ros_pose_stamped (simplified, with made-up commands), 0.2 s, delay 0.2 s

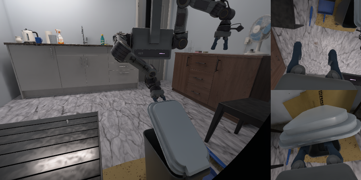R 380 -23 546, 77 16 -62, 20 -98 0, 30. L 273 363 856, 0 0 -100, 0 -100 0, 72. Base. Camera 957 -283 839, -93 17 -32, 18 98 1
right_pose: {position: {x: 0.3796, y: -0.0227, z: 0.5463}, orientation: {x: -0.895, y: -0.091, z: -0.434, w: 0.045}}
right_gripper: {position: 0.0302}
left_pose: {position: {x: 0.2730, y: 0.3626, z: 0.8564}, orientation: {x: 1.000, y: 0.000, z: 0.000, w: 0.000}}
left_gripper: {position: 0.0720}
base: {forward: 0.0000, left: 0.0000, turn_left: 0.000}

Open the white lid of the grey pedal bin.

right_pose: {position: {x: 0.4613, y: -0.0061, z: 0.6312}, orientation: {x: -0.876, y: -0.089, z: -0.472, w: 0.049}}
left_pose: {position: {x: 0.2734, y: 0.3629, z: 0.8566}, orientation: {x: 1.000, y: 0.000, z: 0.000, w: 0.000}}
